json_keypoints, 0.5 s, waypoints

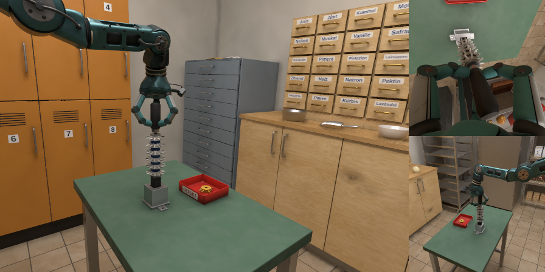R 637 13 244, -15 -26 -95, -46 -83 30, 24, tips 0 -23 135, 17 10 135, -16 9 135. Base. Camera 325 -635 391, 59 78 -23, 80 -60 4
{"arm": {"points": [654.5, 44.0, 358.9, 647.1, 31.1, 237.8, 626.7, -5.5, 250.9], "thumb": [0.0, -23.0, 135.5], "index": [16.7, 9.6, 134.9], "middle": [-16.1, 9.3, 135.2]}, "base": [0.0, 0.0, 0.000]}

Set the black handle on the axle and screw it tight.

{"arm": {"points": [664.3, 32.8, 359.9, 651.8, 24.9, 239.0, 616.6, 4.9, 251.3], "thumb": [0.0, -24.1, 135.5], "index": [17.7, 9.6, 134.9], "middle": [-17.1, 9.3, 135.2]}, "base": [0.2, 0.0, 0.000]}
